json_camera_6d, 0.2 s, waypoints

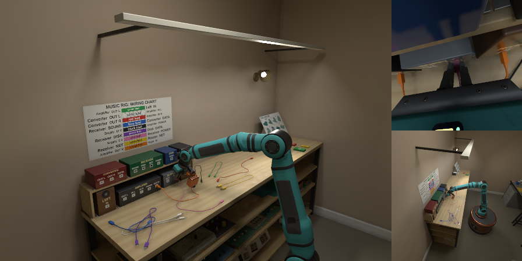R -127 308 1625, -37 74 56, 70 -18 70, 15. Camera 733, -1 -97 -24
{"arm": {"position": [-0.127, 0.308, 1.625], "rotation": [-0.614, -0.651, 0.446, 0.695, -0.179, 0.696], "gripper": 0.015}}

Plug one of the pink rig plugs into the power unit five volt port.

{"arm": {"position": [-0.128, 0.308, 1.625], "rotation": [-0.609, -0.653, 0.450, 0.699, -0.172, 0.695], "gripper": 0.000}}
